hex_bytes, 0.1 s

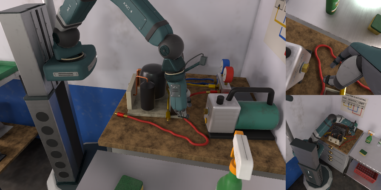R 150 420 565, 43 80 42, -28 56 -78, 15, tips 15 26 124, 15 68 126, 6 44 73. Base. Camera 735, -1 53 85, 100 2 0

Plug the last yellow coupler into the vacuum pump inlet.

7DF81C7C58098368DAD2D800800800800800800800800800800800800
